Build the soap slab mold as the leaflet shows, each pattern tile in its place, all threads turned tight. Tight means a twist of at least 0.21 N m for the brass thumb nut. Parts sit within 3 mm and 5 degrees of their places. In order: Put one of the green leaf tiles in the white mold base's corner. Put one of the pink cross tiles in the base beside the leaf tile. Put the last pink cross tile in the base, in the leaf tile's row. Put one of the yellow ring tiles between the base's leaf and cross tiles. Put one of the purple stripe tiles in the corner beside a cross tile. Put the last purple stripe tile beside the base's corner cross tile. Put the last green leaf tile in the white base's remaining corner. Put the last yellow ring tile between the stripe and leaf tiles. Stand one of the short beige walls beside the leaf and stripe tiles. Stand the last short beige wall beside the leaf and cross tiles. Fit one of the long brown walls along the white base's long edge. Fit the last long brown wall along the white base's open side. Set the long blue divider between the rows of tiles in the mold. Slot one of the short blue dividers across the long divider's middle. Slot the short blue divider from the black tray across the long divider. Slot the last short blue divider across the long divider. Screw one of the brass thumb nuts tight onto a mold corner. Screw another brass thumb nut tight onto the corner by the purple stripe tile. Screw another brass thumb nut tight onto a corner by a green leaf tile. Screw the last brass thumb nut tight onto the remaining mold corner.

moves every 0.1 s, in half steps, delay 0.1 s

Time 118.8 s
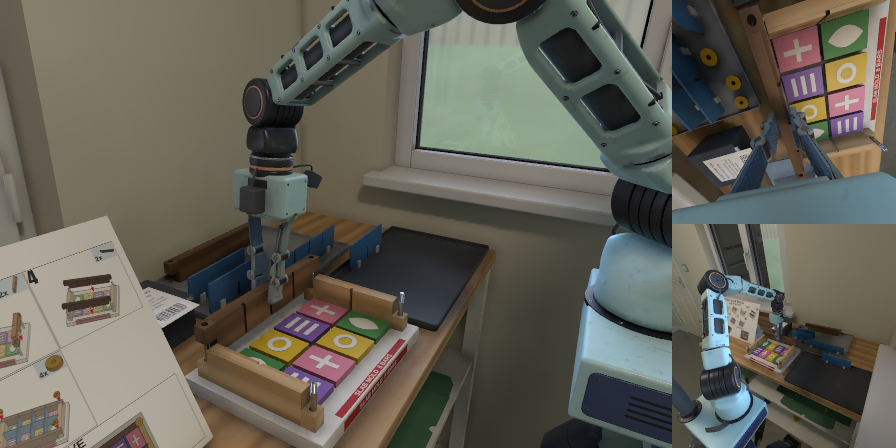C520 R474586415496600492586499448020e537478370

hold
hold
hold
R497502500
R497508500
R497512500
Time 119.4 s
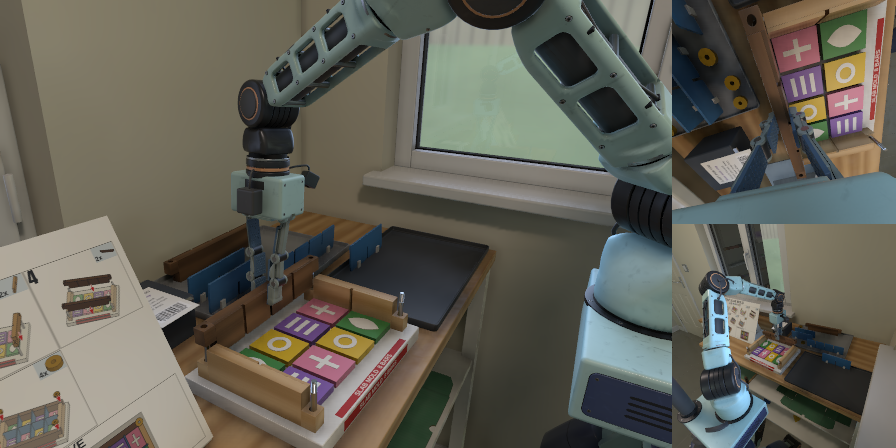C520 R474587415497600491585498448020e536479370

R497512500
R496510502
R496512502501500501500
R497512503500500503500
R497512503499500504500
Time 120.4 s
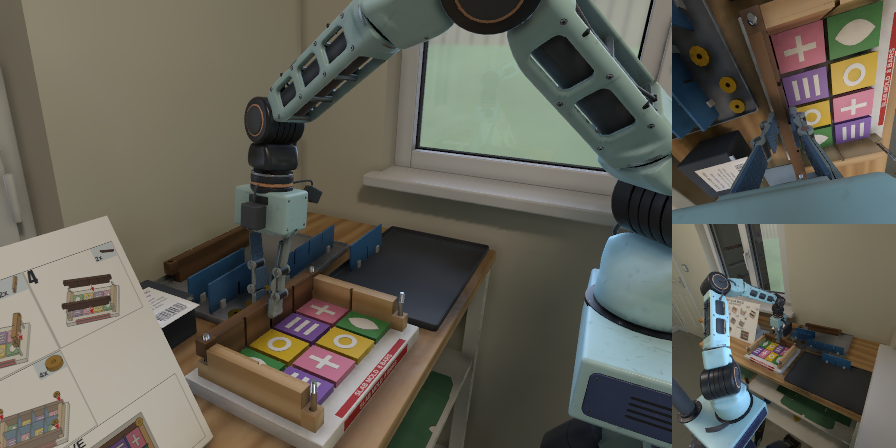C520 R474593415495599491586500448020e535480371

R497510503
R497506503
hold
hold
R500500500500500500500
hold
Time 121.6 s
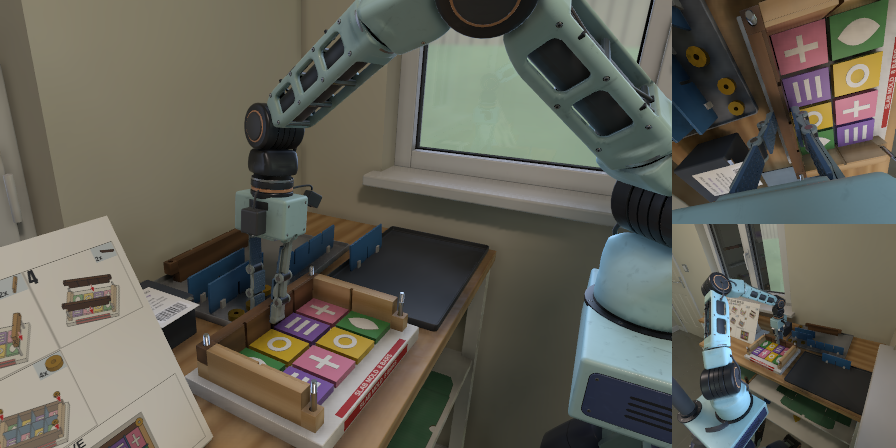C520 R474595415495599491586500448028e535481371

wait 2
R499480501
R496458507500500503500
R489436525502500504500
R477430547504500504503
R463454577507500507500
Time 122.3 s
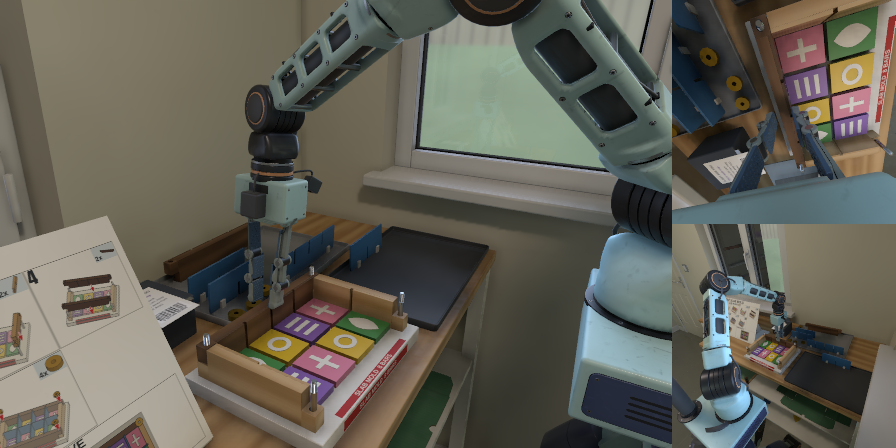C520 R473587417493599492586501448028e537478372

R453486597510498509505
R450502606512498511500
R449504608511498512500e466540550
R449504608511498512500
R450506606512498514504
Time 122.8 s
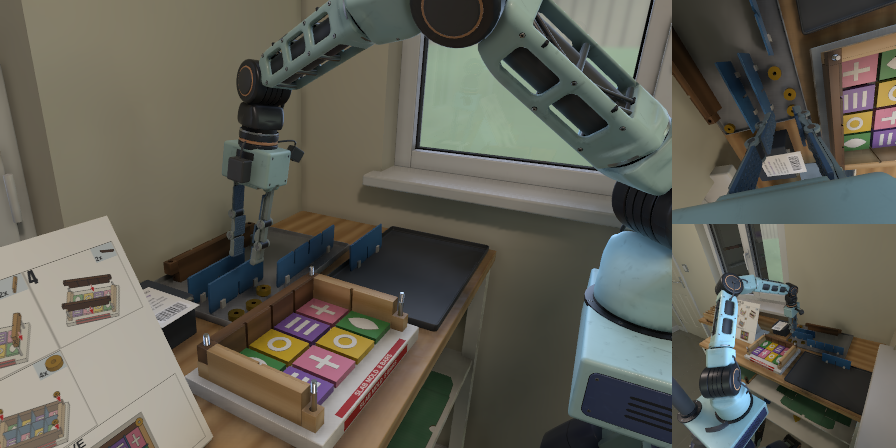C520 R461581443486599500586513450033e531484384

R449504607512498514500
R448502609512498514500
R448504606512498514500
R449506607512498514504
R450514603512498514500
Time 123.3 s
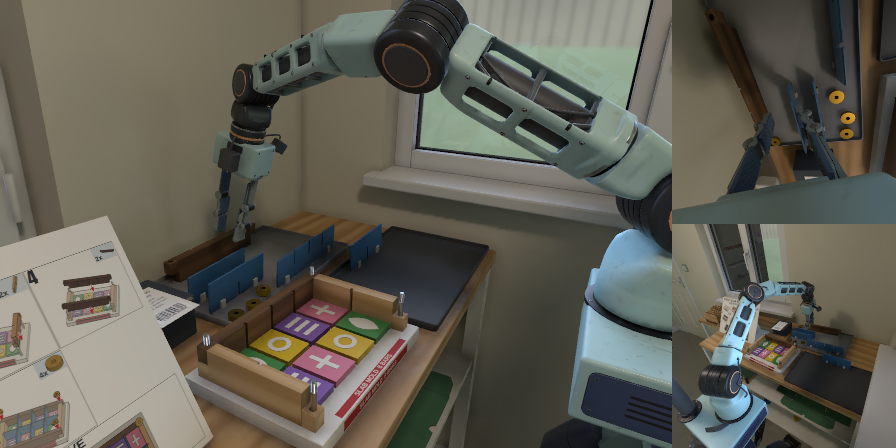C520 R448582472476597510585526454037e525498403

R458524589511500512500
R474534552508500510500
R488538522
R495524503
hold
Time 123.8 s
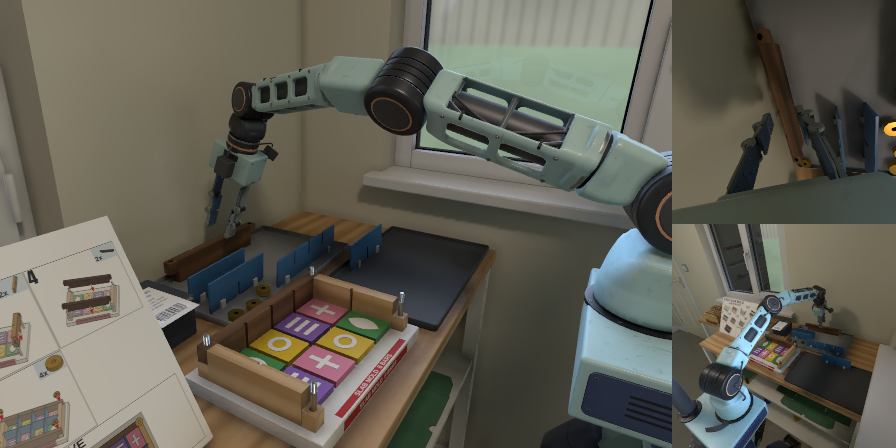C520 R439589490469594516583535457041e524512418

R500502500
hold
hold
hold
hold
R494516500499500499500
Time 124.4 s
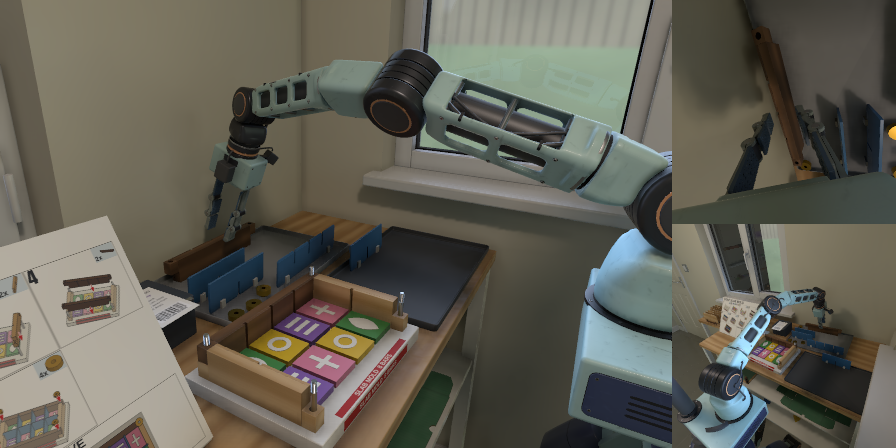C520 R439590490468593517583536457041e523513418

R490530502
R490536505
R490530505500500500500
R490528505
R490528505
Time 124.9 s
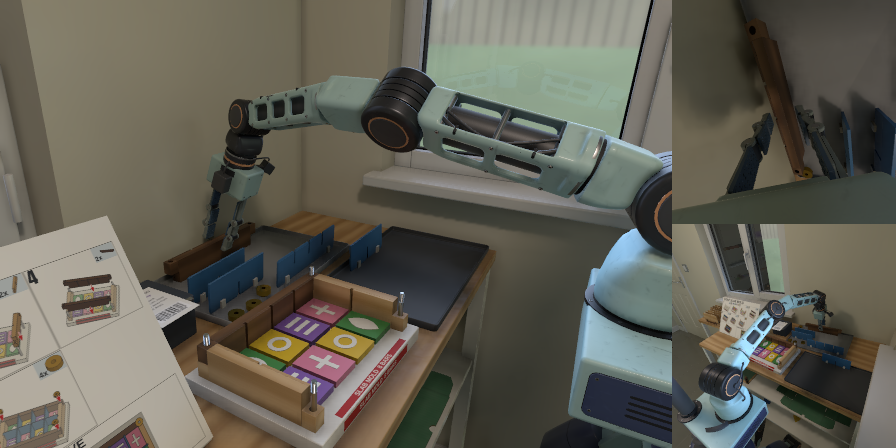C520 R437596491469594516583535457041e523519421

R492524503
R495520503
R503512500
R512502495
R512494492
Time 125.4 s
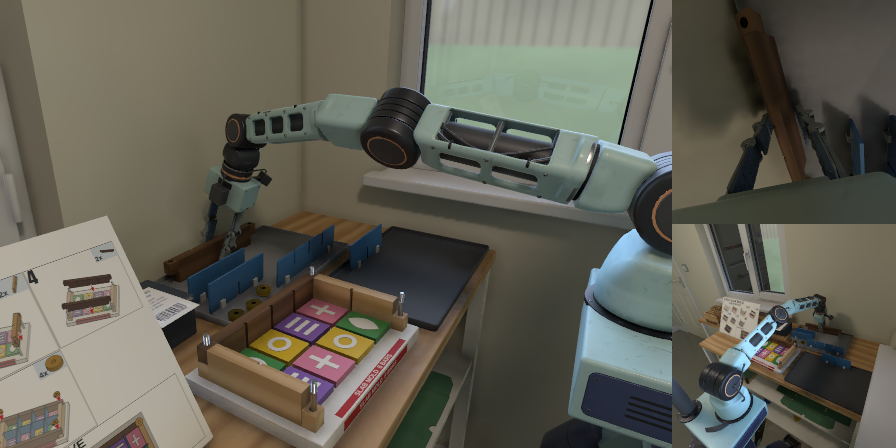C520 R436603492469594516583535457041e523525423

R507496495500500500489
R501496499
R501496499499500499479
R501496499
hold
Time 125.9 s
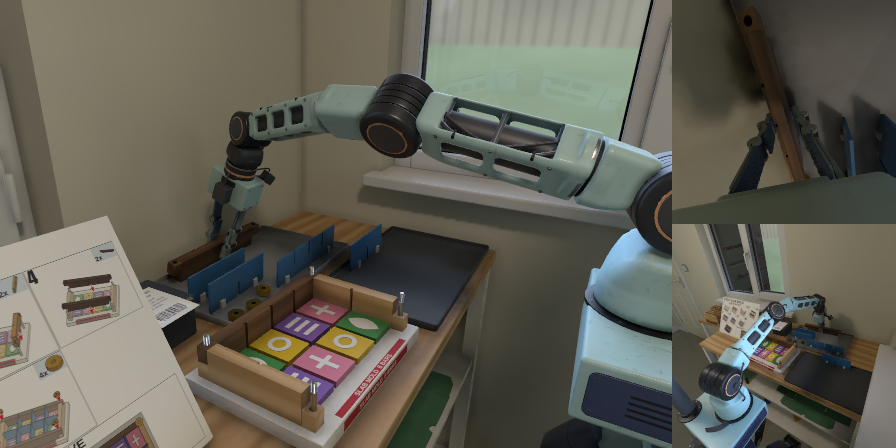C520 R437601491469594516583535457022e523521421

hold
R501498501500500500491
hold
hold
hold
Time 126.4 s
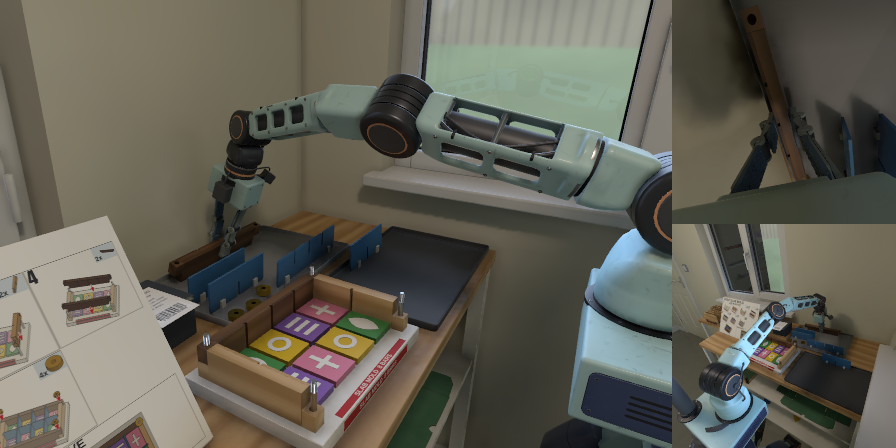C520 R438601491469594515583534457020e523521421

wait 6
R500476500
R501452499
R507422490e503458476
R514408478e504438460
R533418452498500496500e507416436
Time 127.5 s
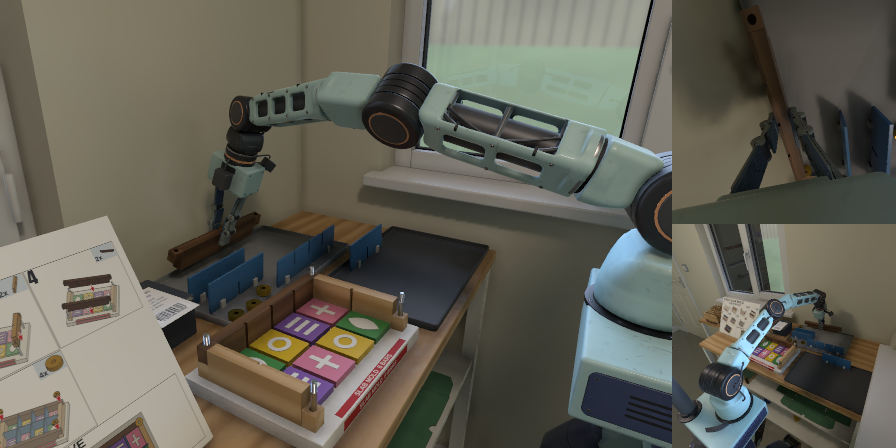C520 R438592490469594515583535457020e523516419

R556448426497502492500e510406417
R566470409497502489500
R571480403495502488500
R571488406495502488500
R571490406494502489500
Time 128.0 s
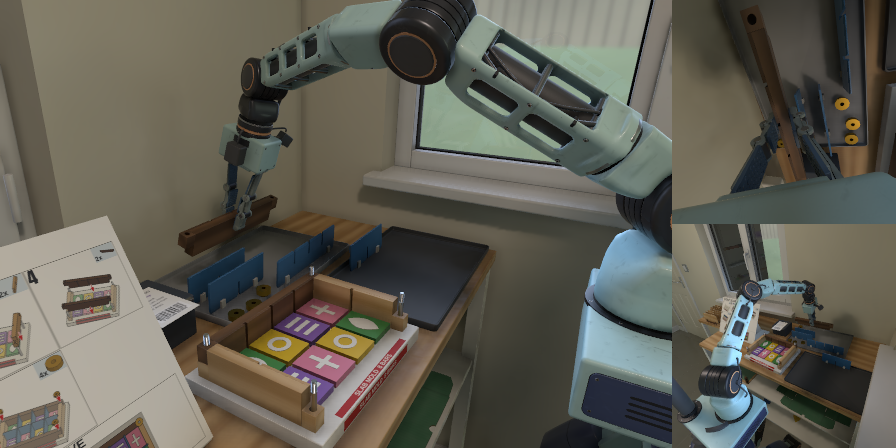C520 R452578471474596514584529455020e527491397

R571488406494502489500
R573486407494500489500e543448431
R571486406495500490500
R569488409497502489500
R569488409495502488500
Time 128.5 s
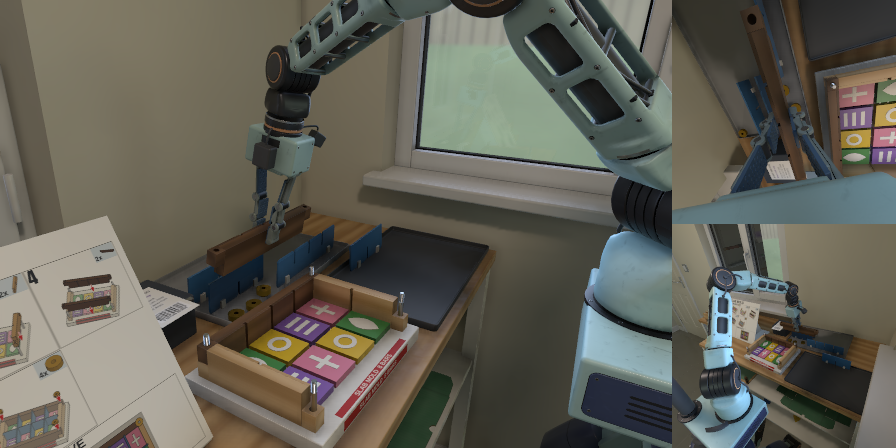C520 R472574445482598509586521452020e540474377

R570488407494502489500
R571486406494502489500
R571486406494502489500e567466455
R569488409495502490500
R570488407497502489500
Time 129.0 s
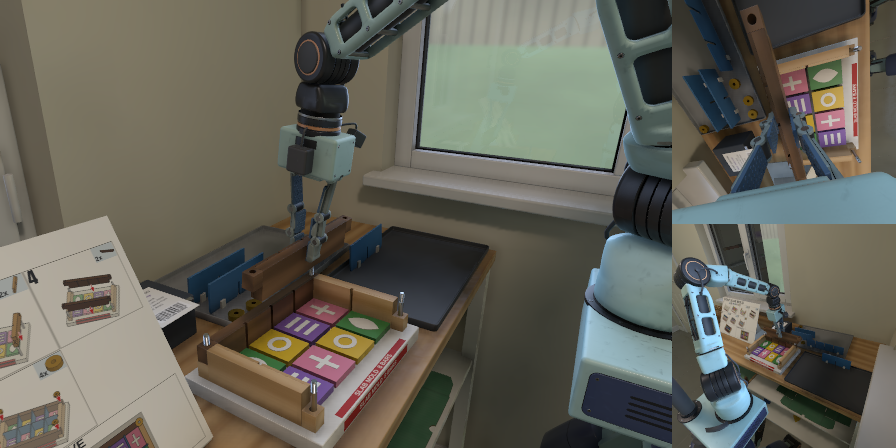C520 R491571419490599505586511450020e558463364

R570488407495500488500
R567498410494500489500
R557530425495502493500
R541558445497502495500
R520560472
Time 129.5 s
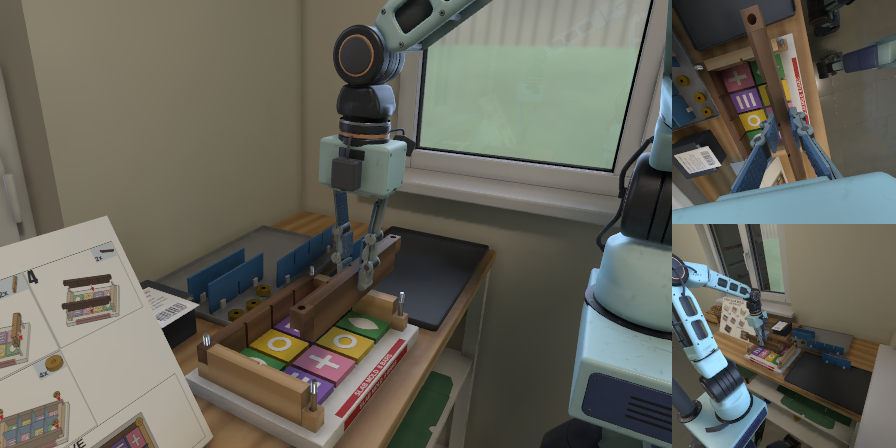C520 R509572395498600501586502448020e577456360

R507546493
R501524501
R500506500
hold
hold
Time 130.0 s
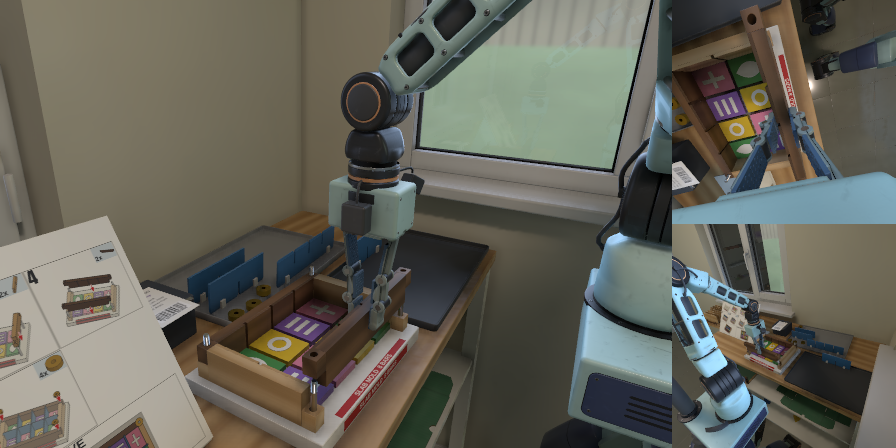C520 R512582392499600500586501448020e572458357

hold
hold
R500500500
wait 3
R500502500
R500506500
R501508499500500503500
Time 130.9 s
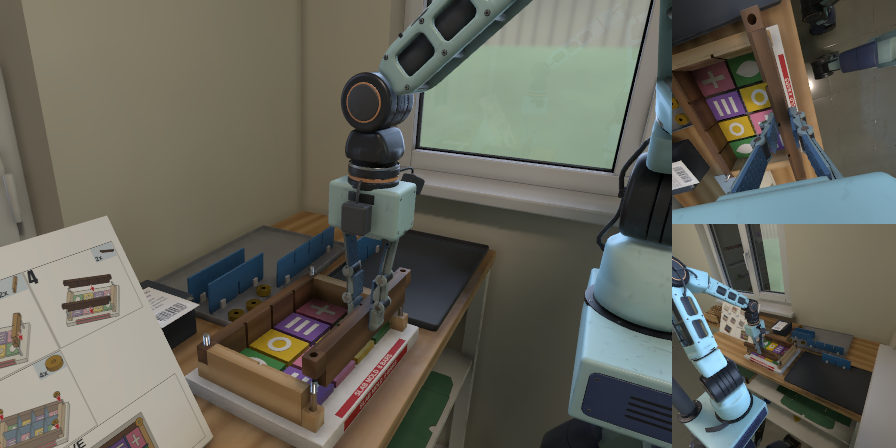C520 R512582392499600500586501448020e572458357

R501508499
R500508500500500503500
R500510500
R500510500
R500510500
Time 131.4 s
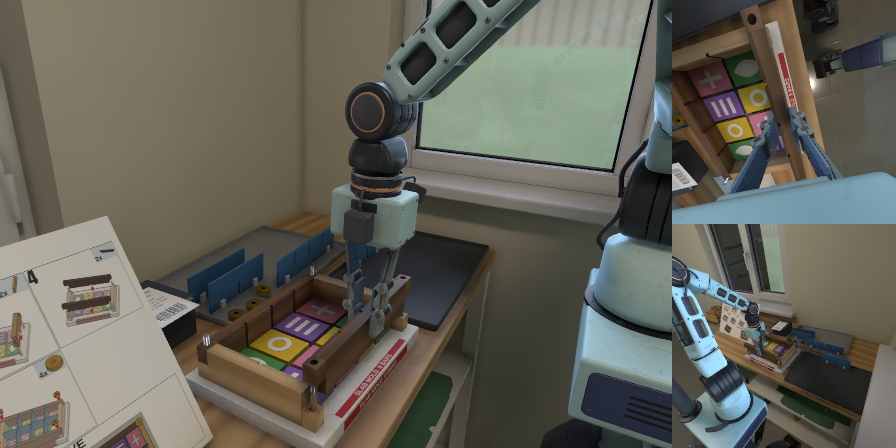C520 R512585392498600500586502448020e571458357

R501510501499500501500
R504508501497500506500
R504504501497500506500
hold
hold
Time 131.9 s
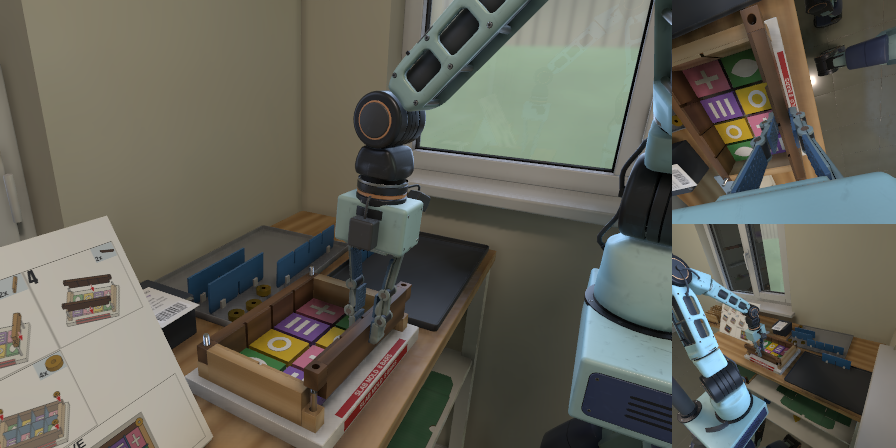C520 R512587392494600499585504448020e571458359

R501500501
R501504501
R503510500
R504510498
R504510498
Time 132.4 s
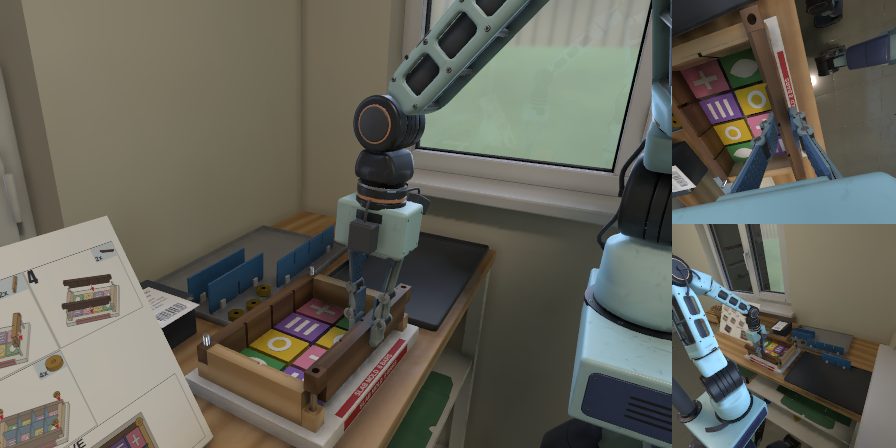C520 R512589392494600499585504448020e570458358

R504512498
R504512498
R500498500500500500500
hold
hold
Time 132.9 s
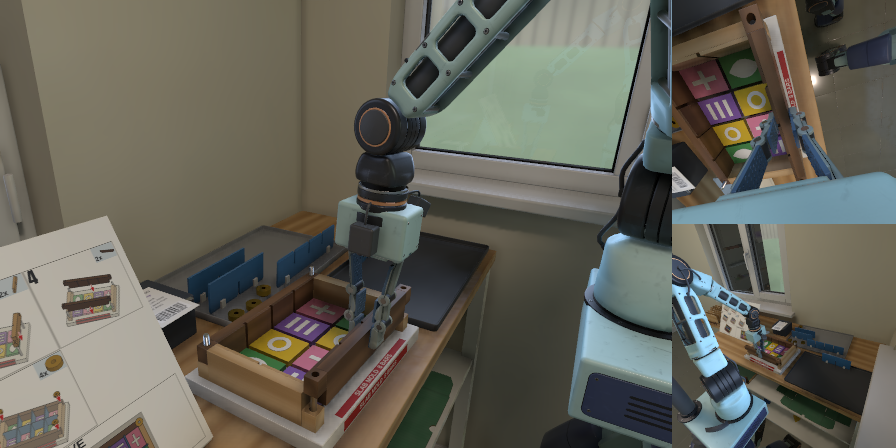C520 R512589392494600499585505448020e570458359

R500500500
hold
R500496500
R500492500500500497500
R499490501
R497490500497500497500
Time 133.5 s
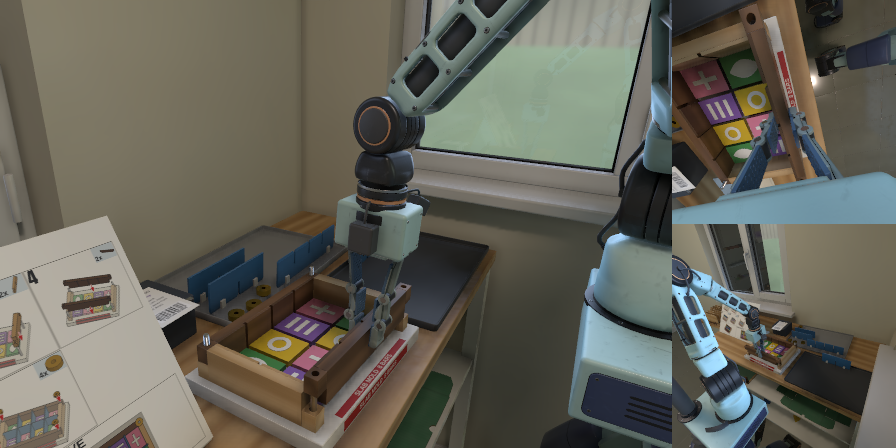C520 R512589392495600499585504448020e570459358

R499492501
R500496500
hold
hold
hold
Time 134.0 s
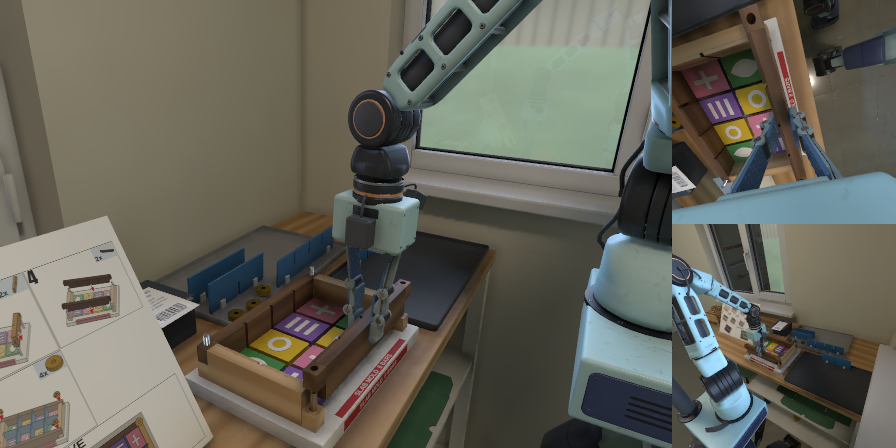C520 R512587392496600498585502448020e570458359

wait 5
R500500500
hold
hold
R500500500
R500502497506500500500
R500502497507500501500
R500500497
R500498500501500501500
hold
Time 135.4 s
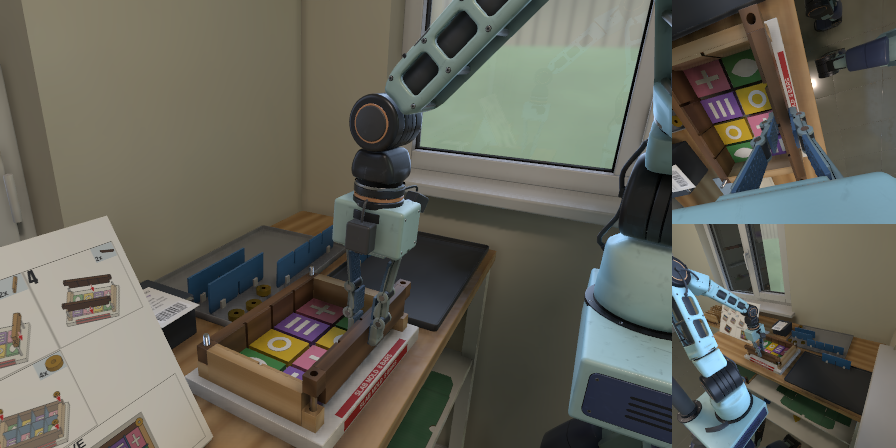C520 R512588391496600501585504448020e571459357

hold
R501500499
R501504499
R504508498
R504510498
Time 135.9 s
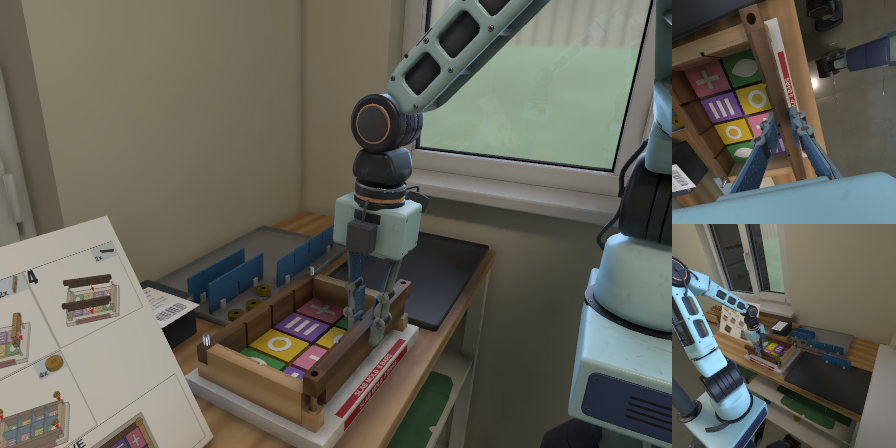C520 R512588391495600502585505448020e571459357

R505512497500500497500
R505512497
R504512498
R504510498496500499500
R504510498
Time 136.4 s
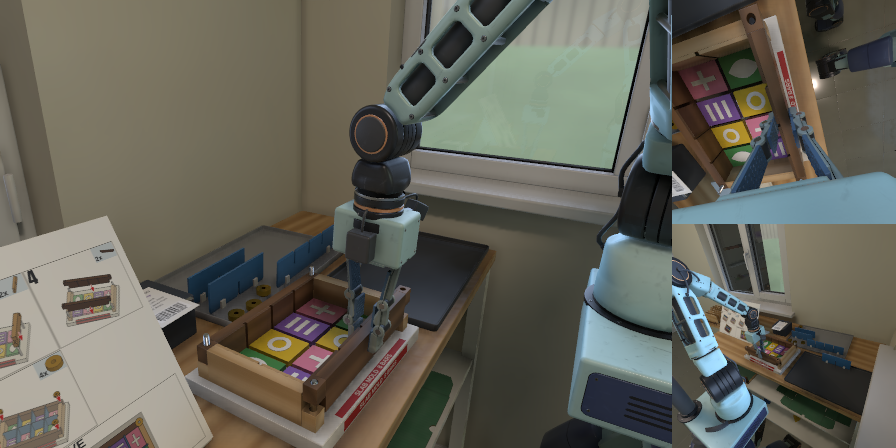C520 R512591391496600502585505448020e568460356

R504510498496498499500
R504512498494498497500
R506512500
R505510497
R505510497500500500500
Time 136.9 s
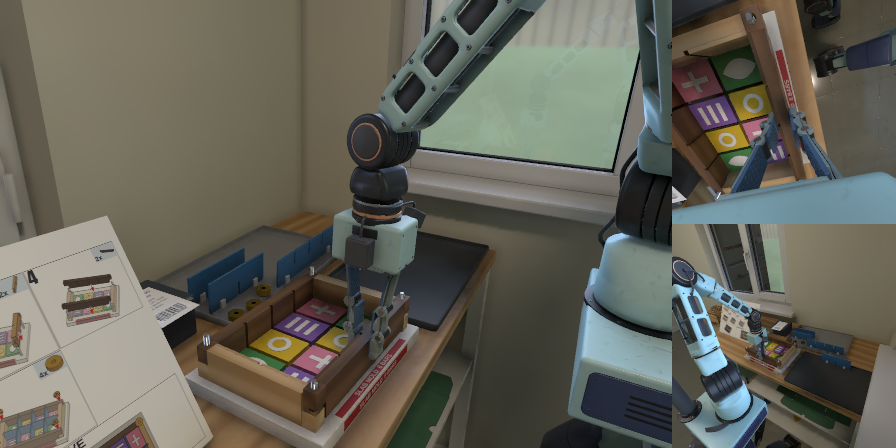C520 R512594392497600498586502448020e565461358

R505510497
R505506497
hold
hold
R500498500500500500500
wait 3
R500500500500500500510
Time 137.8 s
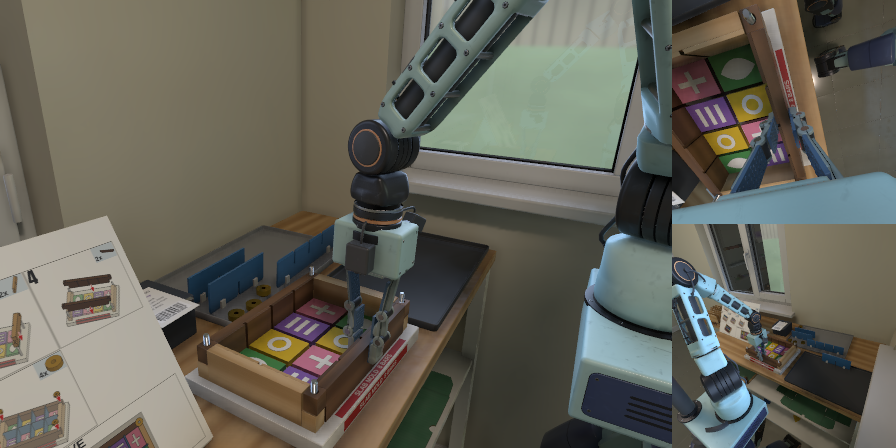C520 R512596392496600498585502448020e564461358

R500500500500500500508
hold
hold
hold
hold
R503482500
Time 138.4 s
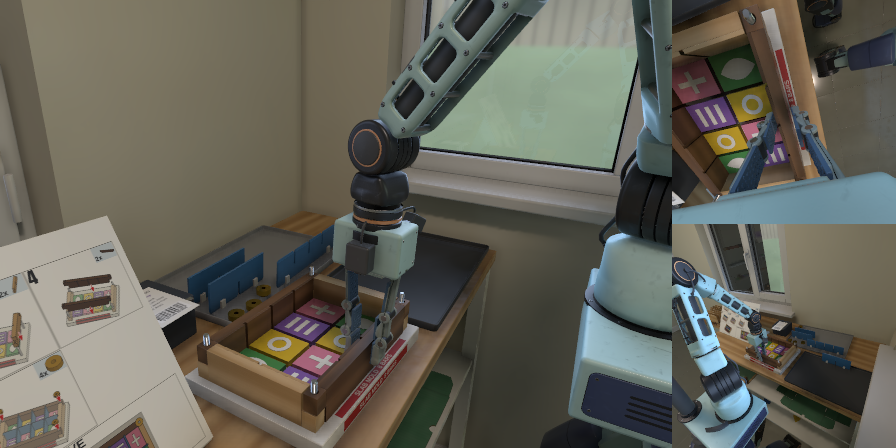C520 R512596392496600498585502448028e564461358

R504460501499500499500
R495438517
R484428542501498499497
R474450574503498500497
R466478598503498500496
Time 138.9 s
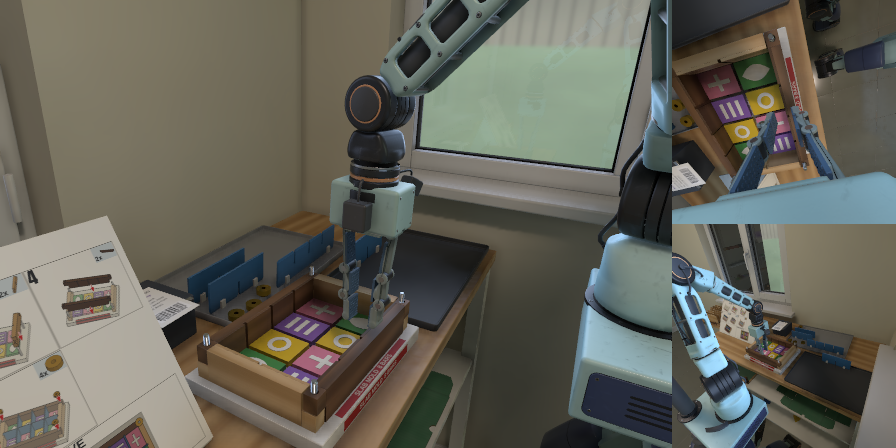C520 R510582398496600498586502449026e571457361

R463496607501498499500
R462496611503496500500
R463496610
R462498611504498501497
R463498610e437538546
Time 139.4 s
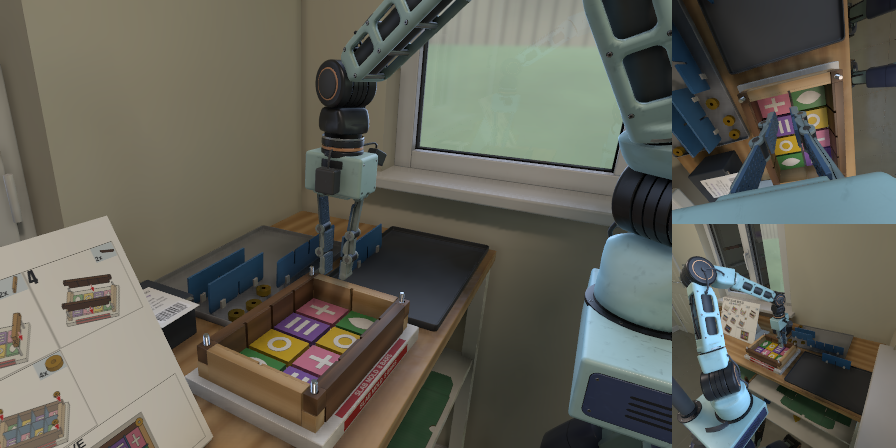C520 R501580428497600500587502451022e555464370

R463496607503498503500e443540551
R462496608503496503500
R462496611504496501497
R463498607
R463500607503498503500
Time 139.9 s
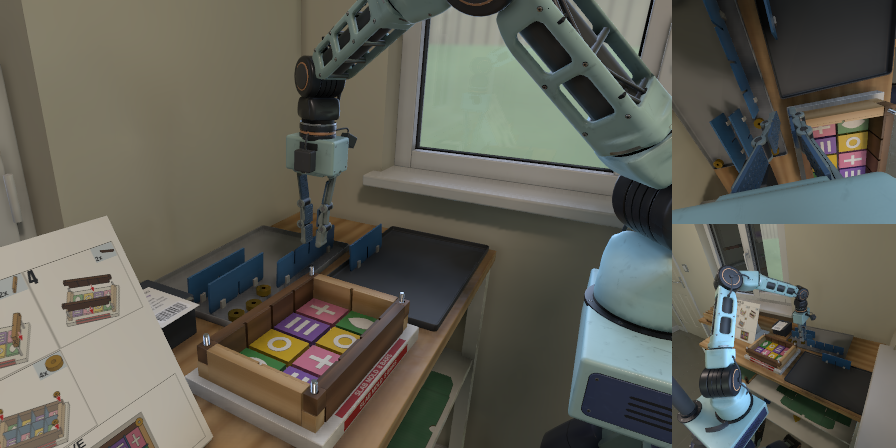C520 R491579457498600502588503453018e539475386

R464508602503498503500
R472518585503498503500
R483530552
R493536520
R496522502
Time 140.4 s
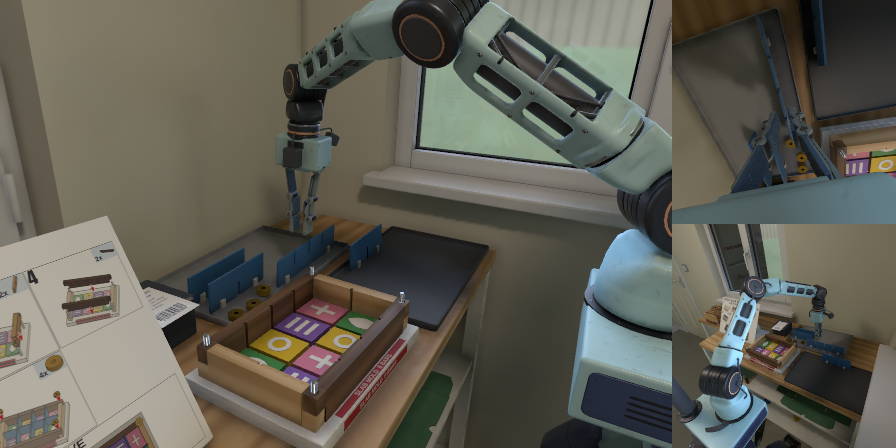C520 R484584479497600503589504455018e531489405

hold
R501500499
hold
hold
hold
R499516499
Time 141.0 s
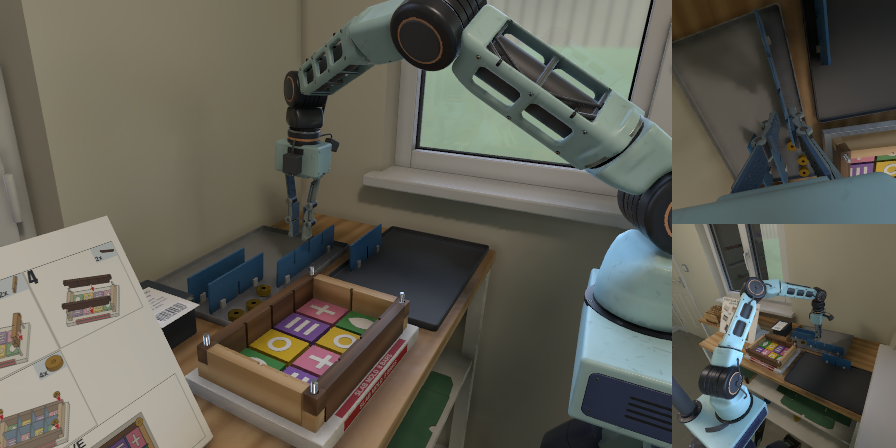C520 R483586479496600504589505455018e530490405

R496532499
R497538500499500499500
R499532499
R500528500e490516499
R500526500
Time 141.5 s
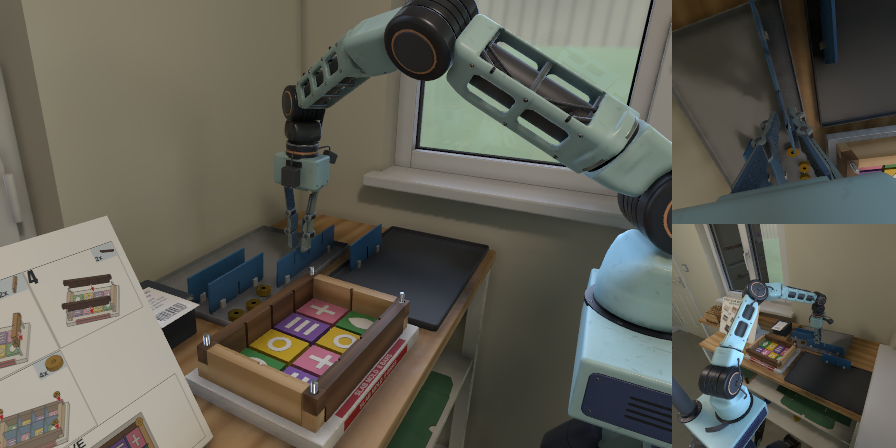C520 R483593479497600503589504455018e529493406

R500516500
hold
hold
R500500500500500500482
hold
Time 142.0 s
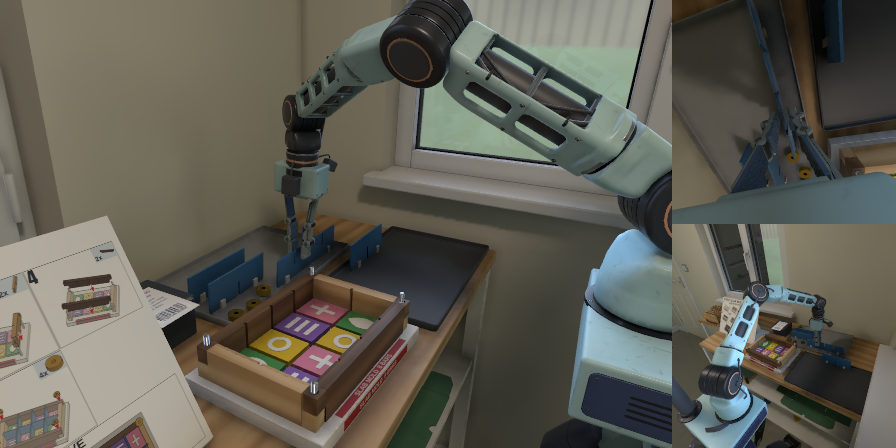C520 R483596479497600503589504455018e527495406

hold
hold
hold
hold
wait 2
R501480499
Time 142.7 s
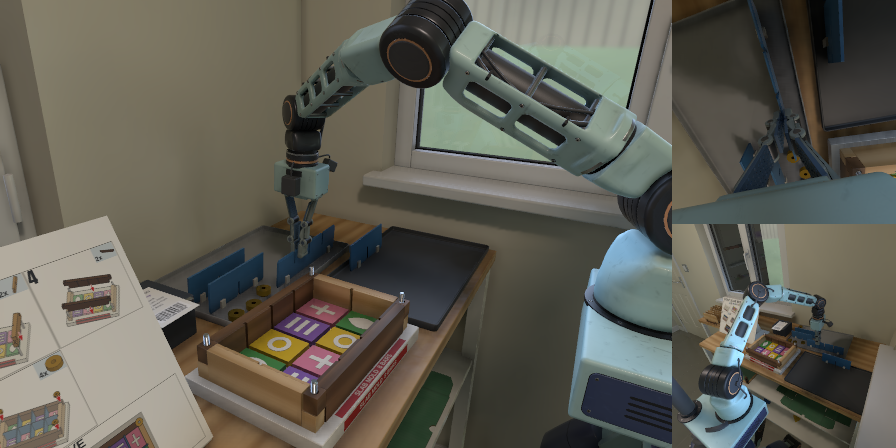C520 R483597479497600503589504455003e527495406

R501454499
R501424490
R502408477
R503420443
R505444413499502499500
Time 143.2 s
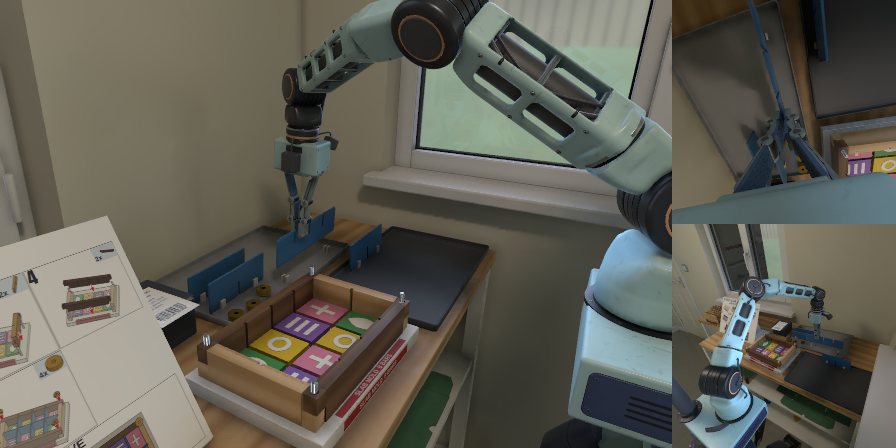C520 R483582476496600503589505455003e531488403

R506466395500504497500e523456418
R507478388498504496500
R507484385
R507484388498502496500
R507484388497504497500
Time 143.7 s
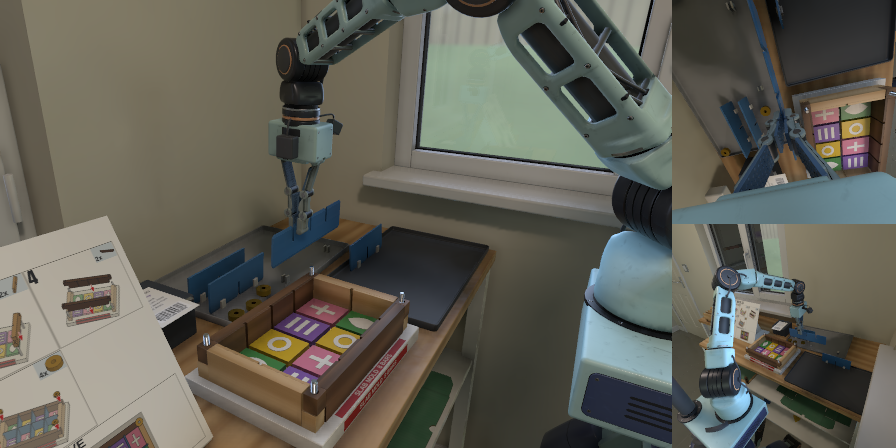C520 R485572449497600503588504453003e540474382

R507484385
R507482385497502497500e542476438
R507484388498502496500
R507486388498504496500
R507488391
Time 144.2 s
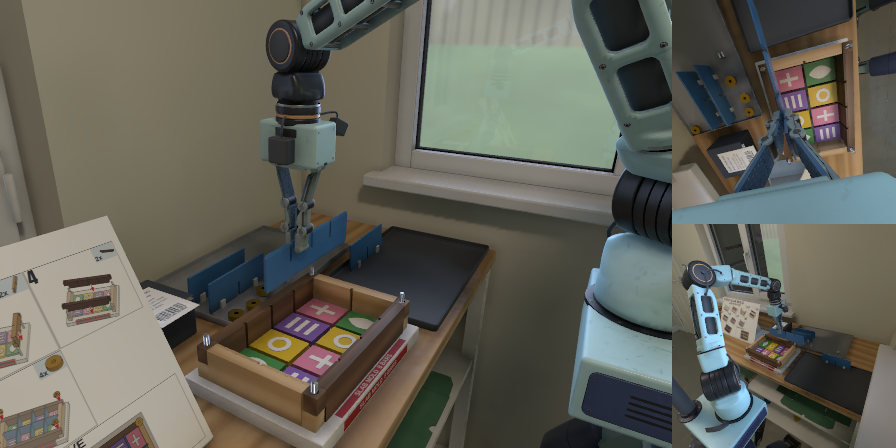C520 R486568417499600502587502450003e552467365

R506510401499502499500
R504536420
R503546455
R501540484
R500522500
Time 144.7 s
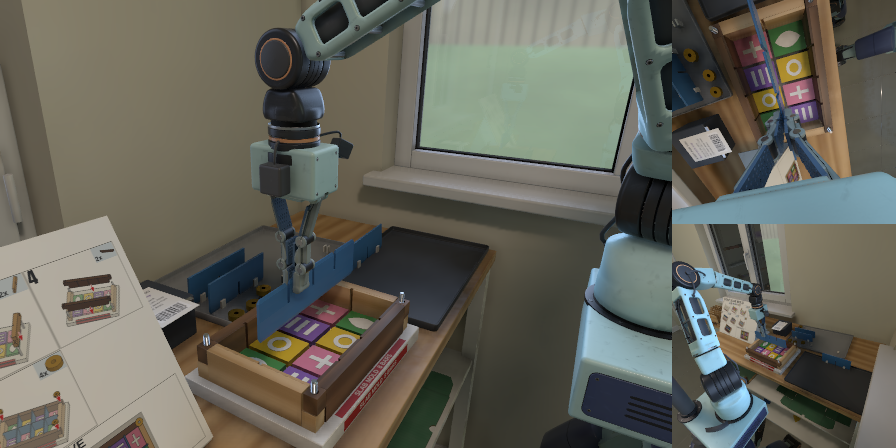C520 R487573394500600502586501449003e558466355

hold
R501500499
hold
hold
hold
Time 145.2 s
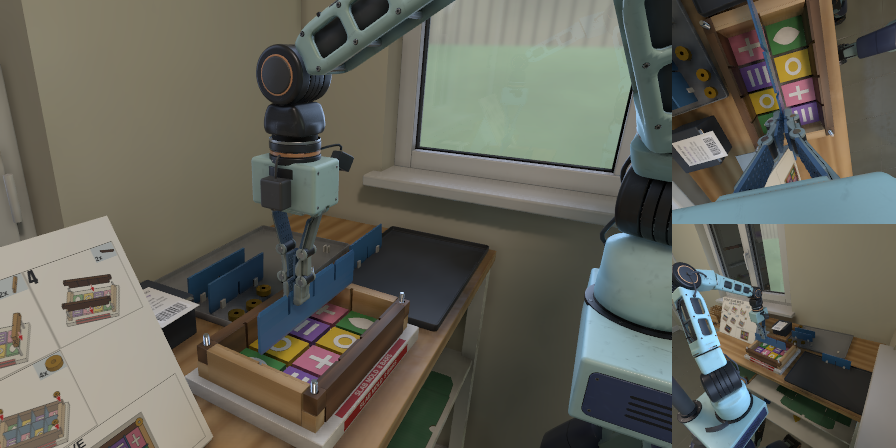C520 R488575394500600501586501449003e557466355

hold
R499502501
R500506503499502499500
R501510501
R501510501
R500510503501500499500
R499510501
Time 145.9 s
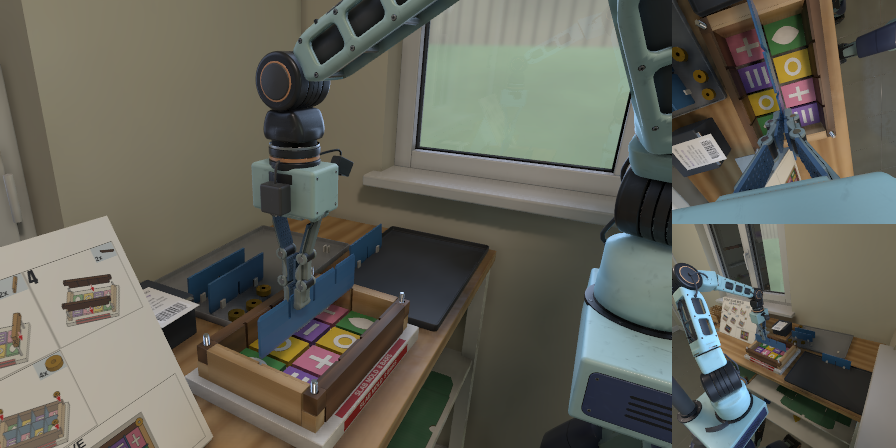C520 R488578394501600500585500448003e555467356

R500510500e493508493
R500510500e494508495
R500506500e497504497
R500502500
hold
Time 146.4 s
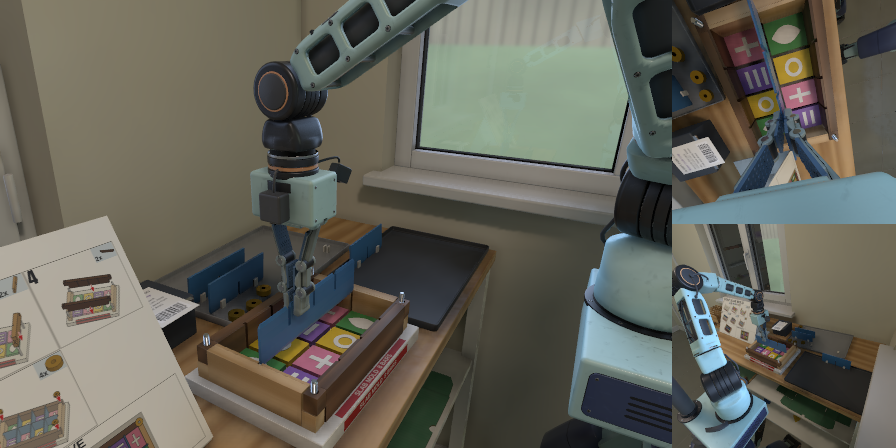C520 R488580394501600501585499448003e554469354

hold
R500514500
R501528501
R501534501
R500532500
R500526500
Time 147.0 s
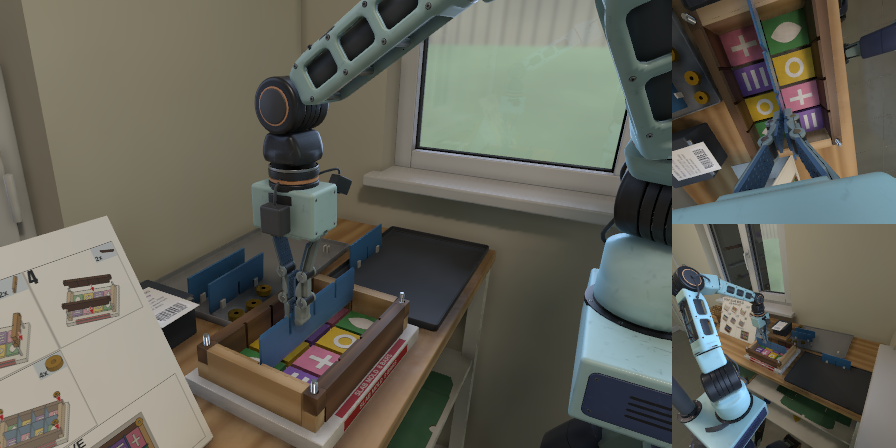C520 R488585395501600501585499448003e552470354

R500520500
R500518500
R500516500
R500508500
hold
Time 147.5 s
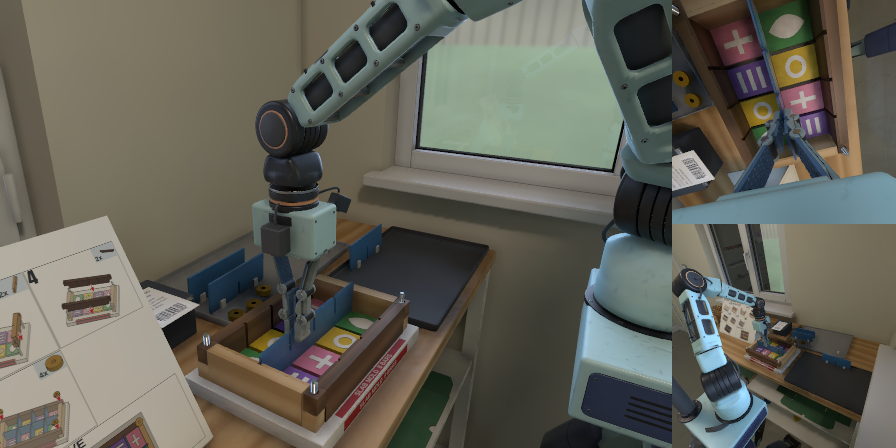C520 R488591395501600501585499448003e549473354

hold
R500502500500500500510
R500502500500500500508
hold
hold
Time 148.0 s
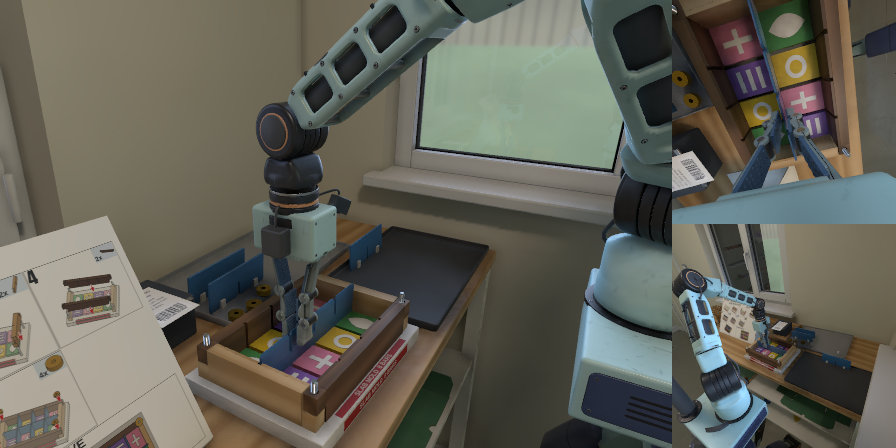C520 R488591395501600501585499448014e549473354

hold
hold
R500476500
R497452503
R484438523
